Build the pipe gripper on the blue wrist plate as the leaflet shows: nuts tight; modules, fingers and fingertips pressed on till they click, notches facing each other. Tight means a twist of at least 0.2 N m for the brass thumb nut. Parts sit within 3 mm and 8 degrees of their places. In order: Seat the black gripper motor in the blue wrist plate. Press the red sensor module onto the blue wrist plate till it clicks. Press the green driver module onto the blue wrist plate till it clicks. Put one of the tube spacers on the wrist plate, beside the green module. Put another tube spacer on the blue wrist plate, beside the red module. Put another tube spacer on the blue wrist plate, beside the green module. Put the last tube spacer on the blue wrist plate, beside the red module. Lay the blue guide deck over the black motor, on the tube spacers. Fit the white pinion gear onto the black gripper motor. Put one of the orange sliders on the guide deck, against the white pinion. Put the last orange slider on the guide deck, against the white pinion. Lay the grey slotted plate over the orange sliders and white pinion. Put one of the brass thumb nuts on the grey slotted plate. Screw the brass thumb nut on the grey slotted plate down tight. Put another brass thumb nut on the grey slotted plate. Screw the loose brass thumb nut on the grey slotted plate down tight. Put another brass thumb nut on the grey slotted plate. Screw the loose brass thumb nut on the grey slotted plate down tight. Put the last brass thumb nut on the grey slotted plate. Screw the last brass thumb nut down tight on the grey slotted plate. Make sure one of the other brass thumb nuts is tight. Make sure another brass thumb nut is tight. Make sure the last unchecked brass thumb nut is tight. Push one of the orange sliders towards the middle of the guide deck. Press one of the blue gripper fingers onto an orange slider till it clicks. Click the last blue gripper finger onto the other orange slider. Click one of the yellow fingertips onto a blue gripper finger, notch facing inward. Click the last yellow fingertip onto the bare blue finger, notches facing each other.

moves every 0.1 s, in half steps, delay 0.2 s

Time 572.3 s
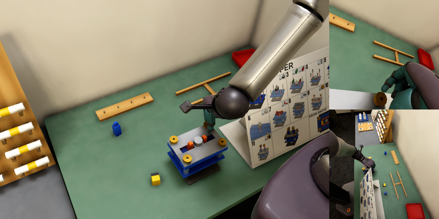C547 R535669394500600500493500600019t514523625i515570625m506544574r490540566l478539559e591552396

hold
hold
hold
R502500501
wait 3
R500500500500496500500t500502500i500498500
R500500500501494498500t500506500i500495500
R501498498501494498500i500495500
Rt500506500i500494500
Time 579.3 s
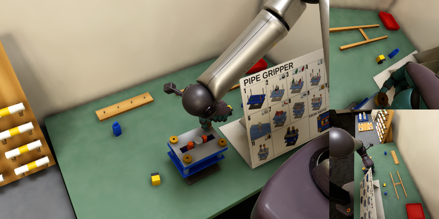C547 R535670394500600500560500580007t509531623i517562624m507545563r490541557l478541551e580561400

Rt514536482
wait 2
R503498499500508500500
R503498499500520500500t515537482i505467483
R503498499500530500500e498514505
R503498497500536500500
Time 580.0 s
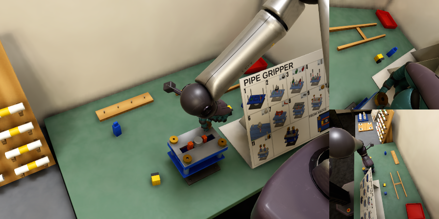C547 R535670394500600500562500579007t510531623i517562624m507545563r490543556l478542551e580561400

R502498496500532500500
Rt517537481i505468483
hold
hold
Rt518537481
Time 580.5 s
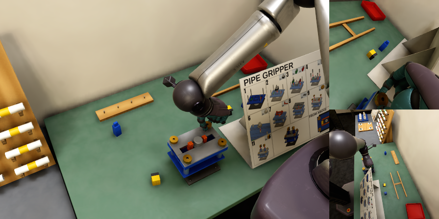C547 R535670394500600500575499566007t509531623i517562624m507545563r490543556l478542551e579564401

hold
Rt519537480
R503498499499506502500
R503498499499514502500
R501498498500516500500
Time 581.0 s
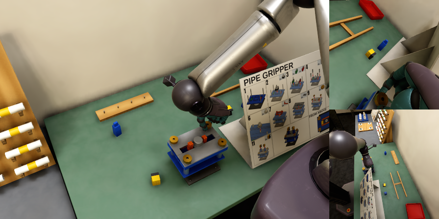C547 R535670394500600500576499565007t510531623i517562624m507545563r490543556l478542551e578564401

R501498498500512500500t519538480
hold
hold
Rt518537482i505469484
Rt510519494i501484494
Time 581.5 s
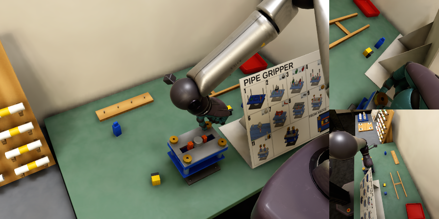C547 R535670394500600500580500560007t511531623i517562624m507545563r490543556l478542551e578564401

Rt499500500i501500500
Rt500498500i501502500
Rt500496499i500504500
Rt501496500i500504500
hold
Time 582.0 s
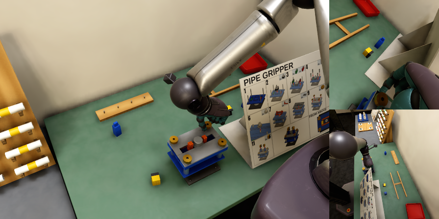C547 R535670394500600500580500559010t509529623i518564625m507545563r490543556l478542551e578564401

Rt502496500i500501500m500499503r500499502l500499501
Rt503497501i498500501m500500506r500497503l501497503
Rt503499501i498501501m500500506r500498506l501498505
Rt502500501i498502501m500500506r500499504
Rt502501500m500500502l500500502
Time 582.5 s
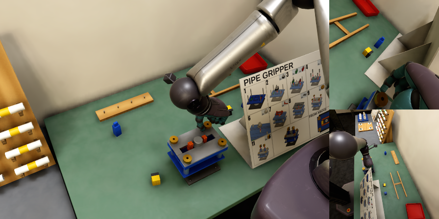C547 R535670394500600500581500559018t512523623i517568625m507544566r490541558l478540552e578564401

Rm500500502r500500502l500501503
Rt501500500m500499503
Rr500500502l500500502
Rr500500502l500500501
R502490496500498500500r500500502
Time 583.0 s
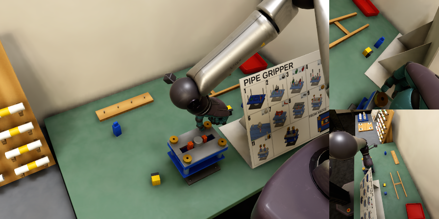C547 R535670394500600500581500559018t515524624i515570626m507544572r490540563l479540558e578564401

R500474496500492500500r500500502l501500501
R494462484500478500500e506472492
R485456469500458500500e499468488
R477460454500440500500
R472464446500430500500
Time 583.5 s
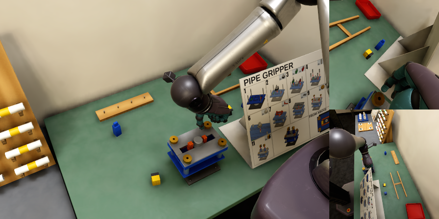C547 R534666393500600500577500564018t515523624i515570626m507543574r490540566l479539559e579562400

R470470440500426500500
R469476438500426500500
R467484437500426500500e479480488
R467492437500426500500e478488490
R468502435500426500500e475496493
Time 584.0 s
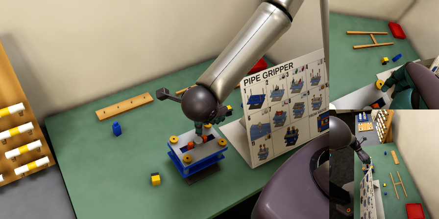C547 R528660383500600500539500592018t515523624i515570626m507543574r490540566l479539559e576555397

R468510435499426502500e472500494
R469518438499426502500e471506496
R469522438499426502500e470510498
R474530447500430500500e475516502
R478534455500434500500e480522504
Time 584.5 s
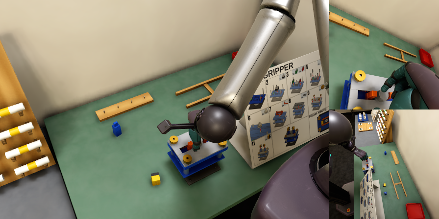C547 R522661370500600500490500599018t515523624i515570626m507543574r490540566l479539559e571553395

R487538470500450500500
R493536482499468502500
R500530491
hold
R503508499500498500500
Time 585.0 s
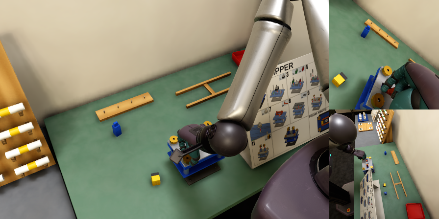C547 R518668363500600500455500589018t515523624i515570626m507543574r490540566l479539559e567557396

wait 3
Ri500500499
R501500498500498500500i500498499
R501500498500492500500t500501501i500499500
R501498498500486500500t500504500i500497500
Rt500505500i500496500
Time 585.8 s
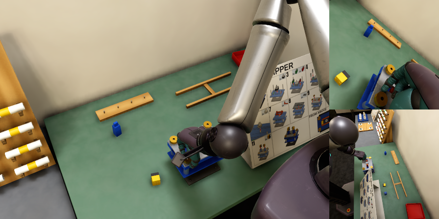C547 R518670363500600500453500588018t515523624i515569625m507543574r490540566l479539559e566559397

R503498499500492500500t500506500i500496500
Ri500496500
Rt500504500i500496500
Rt501508498i501492498
Rt503524491i504478491m500500498r500500498l500500498
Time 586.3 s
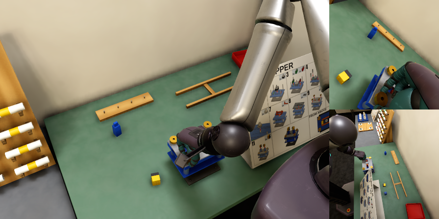C547 R518669363500600500447500585011t515529625i515565625m507543574r490540566l479539559e567558397

Rt505537483i507466483m500500497r500500497
R501498498500502500500t504539480i507463480m500500497l500500497
R501498498500514500500t504539480m500500497r500500497
R501498498500526500500m500500497r500500497l501500498
R500498500501536503500i507463480m500500497r500500497l501501498e478526505
R500498500502540501500m500500497r500500497l500501498
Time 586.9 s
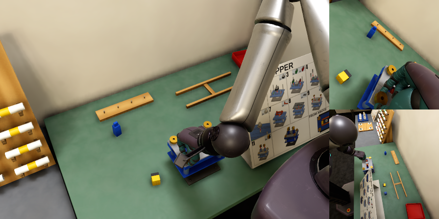C547 R518670363501600500450500587007t515532624i516563625m507543570r490540562l479540556e567558397

R502498501500540500500
R502498501500540500500t508539480m500500497r500501497l500500498
R502498501500542500500
R503498499500540500500m500501498l500501498
Rt512539480m500501498r499501499
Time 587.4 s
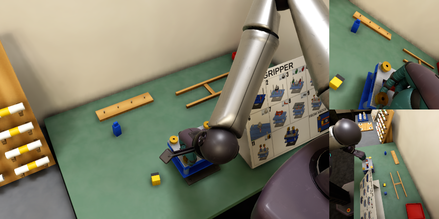C547 R517670363500600500475500597006t510532624i517563625m507543565r491541558l479541553e562563397

R504498500500516500500
hold
Rt516539480m500501499r500501499l500500499
hold
hold
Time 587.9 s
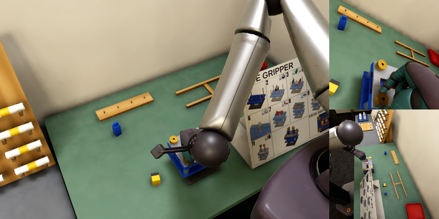C547 R517670363500600500490500599006t508532623i517562625m507544563r490542557l478542552e558566397

R504498500501510498500e498510504
R504498500501520498500t517539480i506464481
R504498500500528500500
R504498500500530500500t518539479
R504498500500524500500
hold
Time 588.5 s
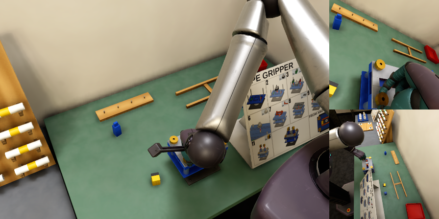C547 R517670363500600500497500600007t508532624i517562625m507545562r490542556l478542551e557568397

Rt519540478i506465481
hold
Rt520540478
hold
hold
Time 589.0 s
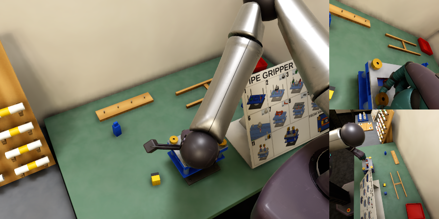C547 R517670363500600501507499600007t508532623i517562625m507545562r490542556l478542551e556569397

R504498500500508500500t521540478i506465481
R504498500500514500500
R504498500500516500500
hold
R503498499
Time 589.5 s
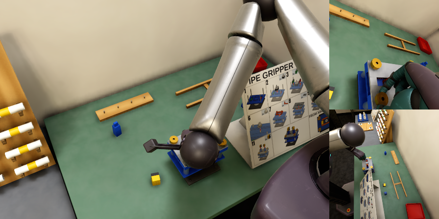C547 R517670363500600501509499600007t510531624i517562625m507545562r490542556l478542551e556569397

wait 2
Rt515531487i504472487
Rt506511497i500490497
Rt500499500i500501500
Rt501497500i501503500
Rt501496500i500505500
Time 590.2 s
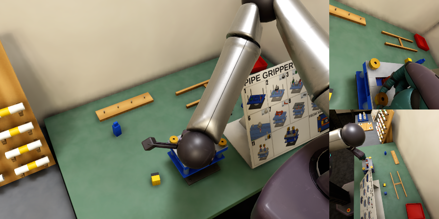C547 R517670363500600501513499599009t510530624i516563625m507545562r490542556l478542551e555570397

Rt503492500i499508500m500499505r500500503l500499504
Rt504494500m500498507r500499504l500499503
Rt504497500i499501500m499499508r500498507l501498506
Rt502500500i499498500m499500506r500499504l501500503
Rm500500505r500500504l500500503
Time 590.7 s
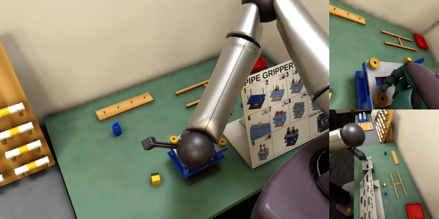C547 R518669363500600501514499599021t513522624i516572625m507544568r490542559l478540554e555570397

Rt501501500m500500502r500500502l500500502
Rm500500502r500500502
Rr500500502
Rl501500501
Rr500499501
Rl500499501
hold
R503496499
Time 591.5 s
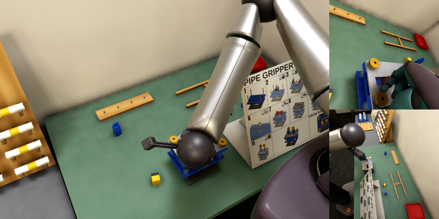C547 R518669363500600501514499599019t515523624i515570625m506543574r490540566l479539560e555570397

R502484501500496500500
R500468504500488500500
R493458516500470500500e546454505
R485458533500450500500
R477472547500436500500
R473486556500428500500
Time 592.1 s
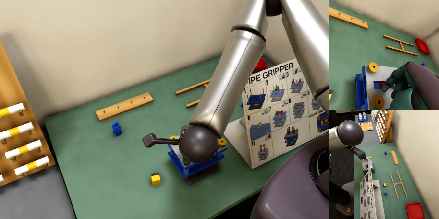C547 R517665364500600500505500600019t515523624i515570625m506543574r490540566l478539560e558566397

R471500559500426500500
R471508559500426500500e584470503
R474518552499432502500e575486505
R481526542499440502500e560502507
R488532527501458503500
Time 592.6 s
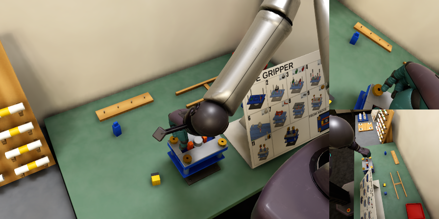C547 R511664375501600500459500591019t515523624i515570625m506543574r490540566l478539560e573556397

R494532513
R498524504
R500514500500496500500
hold
hold
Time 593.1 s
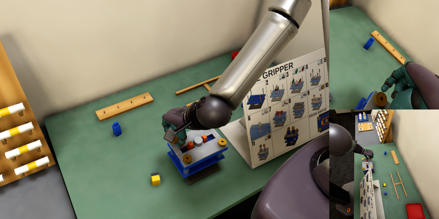C547 R509669380500600500439500579019t515523624i515570625m506543574r490540566l478539560e580558399

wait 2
R503498499500494500500t500502500i500498500
R503498499499490502500t501510498i501490498m500500498r500501498l501501498
R503498499499490502500t502522494i503478493m500500497r500500497l501500497
Rt503534487i505467486m500500497r500500497l501500497
Rt504535484i506465483m500500497r500500497l501500497
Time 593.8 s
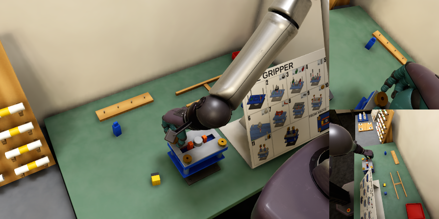C547 R509670380500600500437500578014t515526624i516567625m506543574r490540565l479539559e580558399

R501498498500500500500t503535484m500500497r500500497
R503498499500512500500i506465482m500500497r500500497l500500498
R503498499500524500500m500500497r500500497l500500498
R504498502500536500500m500500497l500500498e474520504
R504498502501540498500t504535483m500500497r500501498l500501498
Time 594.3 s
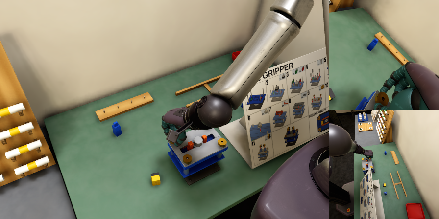C547 R508670379500600500436500576007t516531623i516563624m506543569r490540561l479539555e581558399

R505498502501542498500
R506498501501542498500t506535483m500501498r499501498l500501499
R508498501502544501500e468522503
R508498501502542501500e469524501
R506498501500532500500t509536483m500501499r500502499l500501499e478520501
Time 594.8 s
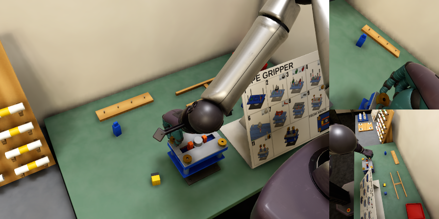C547 R508670379500600500456500590007t512531623i517562624m506544565r490541558l479540552e575561399

Rt509532486i505470486
Rt510536483i505467483l500501499
Ri506467483
Rt511536482
hold
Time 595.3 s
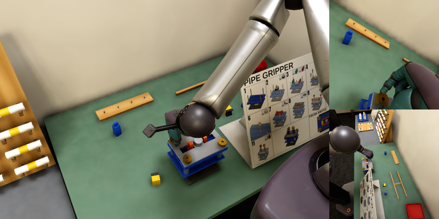C547 R508670380500600500474500597008t511531623i517562624m506545563r490543556l478542551e571564400

R504498500500502500500
R504498500500512500500
R504498500500524500500
R504498500500534500500
R504498500500536500500t513536482
R504498500501528498500
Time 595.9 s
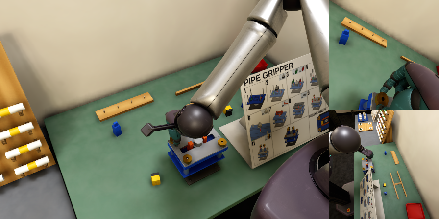C547 R508670380500600500481500598008t511531623i516562624m506545563r490543556l478542551e570565400

hold
hold
R505500498500504500500
Rt516537482i506468484
hold
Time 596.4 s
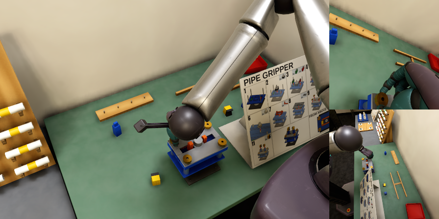C547 R508670380500600500494500600008t510531623i517562624m506545563r490543556l478542551e566566399

Rt513528489i504475489
Rt504510497i501491497
Rt500499500i501501500
Rt500497500i501503500
R503498499t500496500i500504500
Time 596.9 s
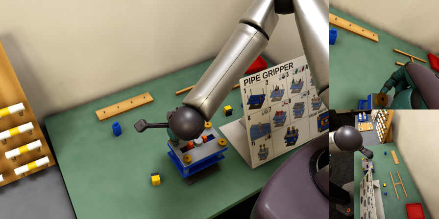C547 R508670380500600500495500600009t510530623i516563624m506545563r490543556l478542551e566567399

Ri500502500
hold
Rt502496500m500499503r500499502l500499502
Rt503497501i499501501m500500506r500499504l500499503
Rt504498501i499502501m500500506l501498506
Rm500500506r500499506l500499504
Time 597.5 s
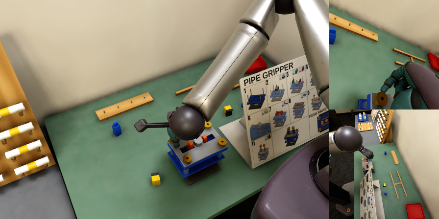C547 R509669380500600500495500600016t510525623i516567624m506545564r490542556l478542551e566567399

Rm500500502l500500503
Ri500501500m500500502r500499504l500500502
Rt501500500m500500502r500500502
Rr500500502l501500501
R503498499m500500502l501500501
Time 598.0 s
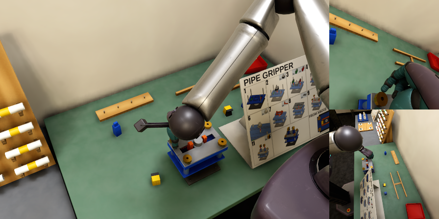C547 R509669380500600500495500600019t514523624i515570625m506545571r490541564l478540558e566567399

R506484496500496500500e513492501
R513470495500488500500t500503500i499497500m500499501l500499501e529478500
R534466489500468500500t501509498i501491498m500499500r500500499e555460499
R552472482500448500500t500503500i500497500m500499501r500499500e578450498
R564490478500436500500t501510498i502490498m500500499r500500499l501500499e589456496
R563508476500434500500t499498501i499502501m500500501r500500501l501500500e586470499
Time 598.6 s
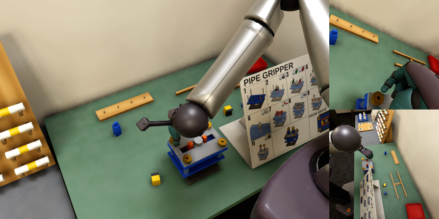C547 R510666379500600500490500599013t515527624i515567625m507544574r490541566l478539559e570564399

R546522481500450500500t500507499i500492498m500500499r500500499l500500499
R528528486500470500500t499495501i498505501m500500501r500500501l500500501
R512522492i499505501
Rt500494501
hold
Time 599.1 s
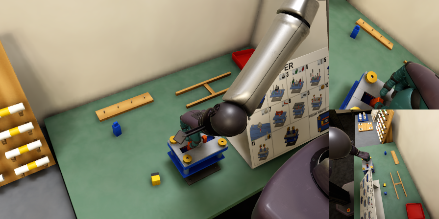C547 R520667376500600500454500589004t515532623i516560624m507543574r490540565l479539559e583559399

hold
hold
Rt500505500i501495500
hold
Ri500495500
Rt500503500i500495500
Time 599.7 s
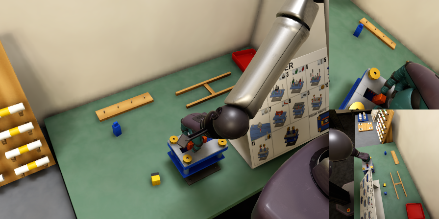C547 R521669375500600500452500588012t515528624i515566625m507543574r490540566l479539560e583560400

Rt500503500i500495500
Rt500503500i501495500
Rt500503500i500499500
Rt500499500i501498499
Rt500503499i501493498m500500499r500500499l500500499
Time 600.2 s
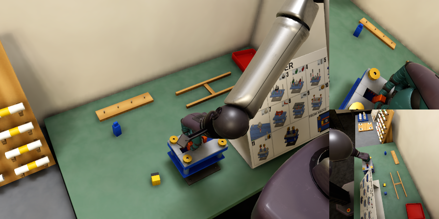C547 R521669375500600500452500588003t515533624i516559626m507543574r490540566l479539560e583560400

Rt501508498i502489497m500500497r500500497l500500497
Rt501510497l501500497
R499498497i502489496m500500497r500500497l501501497
R495498496499498502500m500500497r500500497l501501497
R492498494i501489496m500500497r500500497
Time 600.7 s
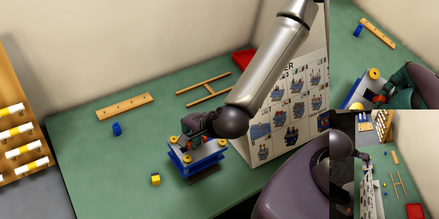C547 R521669376500600500452500588001t515534624i516557626m507543572r490540564l479539557e583560400

R493500492m500500497r500500497l500500498
R493500492500500500500
R493500492t501510497i502490497m500500497r500501497l500500498
hold
Rm500500497l500501498
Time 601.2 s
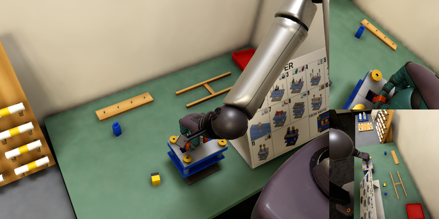C547 R519669375500600500452500588001t515534624i516557625m507544568r490540560l479540554e582561400

R499498497m500500497r499501498
hold
Rm500501499r499501499l500501499
hold
hold
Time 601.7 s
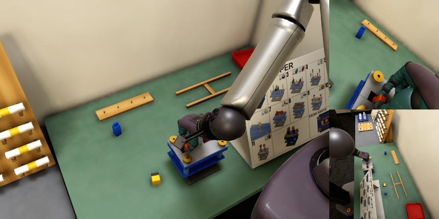C547 R518669374500600500452500588001t515535624i517557626m507544563r490542556l478541551e581561400

Rt501507498i501492497r500501500
Rt500502499i500497499r500501500
Rt500499500i500501500r500499500
Rt500497500i500503500r500499500
Rt500495500i500505500
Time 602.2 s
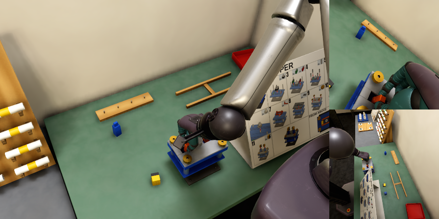C547 R518669374500600500452500588002t515534624i516557626m507545563r490543556l478542551e581561400

Rt500494500i499508499m500498503r500499504l501498503
Rt500498500i499505499m500498505l501498505
Ri499502500m500499507r500499507l500499504
R503496499t500494500i499506500l500501504
R500482500i500506500r500500504l500499504
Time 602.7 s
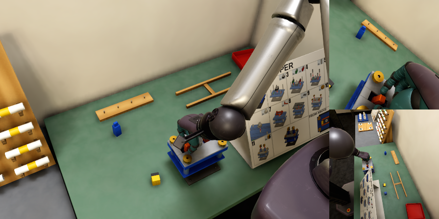C547 R518669374500600500452500588010t515528624i516565625m507543567r490541560l479540554e581561400

R494466504499498502500i500505500m499500502r500500502l501499503e518470488
R471454520498496504500m499500502r500500502l501499502e526458485
R447452540495492506500m500500502e528458482
R419462558493490510500m500500502l500500501e516470488
R400476571492488512500m500501502e502490496
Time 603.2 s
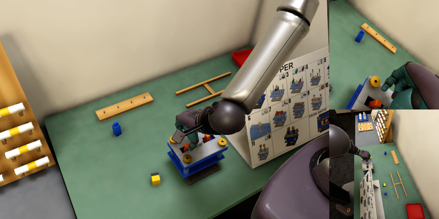C547 R517665375499600500451500587020t515523624i515571625m506543572r490540565l479539559e583557399

R391494578492488512500e489512506
R387504581492488512500e477528512
R386516583494488513500e467542516
R387524581493488515500e460550517
R390536580492488514500e453558516
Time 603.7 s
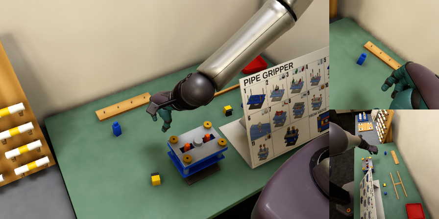C547 R496662390492600494444501583020t515522624i515572625m506544574r490540566l479539560e583555398

R392546579492488512500e445566515
R395552578492486512500e438570512
R399554573492488512500e439568508
R419554558493490510500
R444552541496492509500
